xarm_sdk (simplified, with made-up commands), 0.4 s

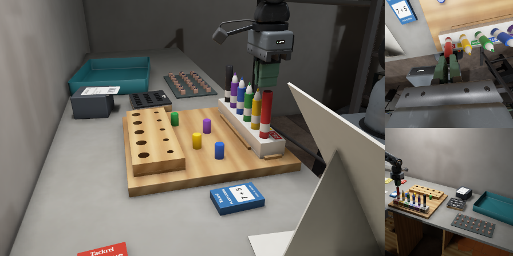R 355 -62 199, 0 0 -100, 7 -100 0, 8. Base. Camera 610 550 386, -14 -90 -42, -99 16 -2
arm.set_servo_cartesian([354.9, -62.4, 198.5, 179.9, 0.1, 3.9])
arm.set_gripper_position(76)
base.move(0.0, 0.0, 0.0)

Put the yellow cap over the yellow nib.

arm.set_servo_cartesian([420.6, -85.6, 174.4, 179.9, 0.1, 3.8])
arm.set_gripper_position(329)
